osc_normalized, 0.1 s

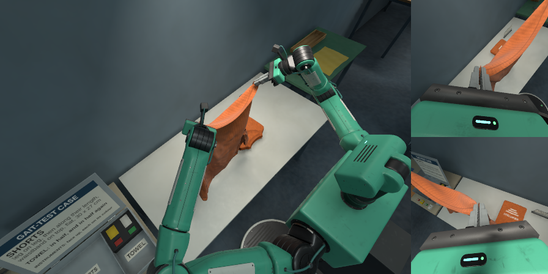R 601 -179 1555, 59 43 -68, 58 -82 -1, 3. L 602 175 1565, 62 -45 -64, -75 -57 -33, 4. Base. Camera 182 487 2240, 44 -36 -82, -68 -73 -4

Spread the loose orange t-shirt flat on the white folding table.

[-0.002, 0.001, 0.003, 0.010, 0.018, -0.015, 0.91, 0.000, -0.001, 0.004, 0.046, -0.035, -0.046, 1.00, 0.000, 0.000, 0.000]
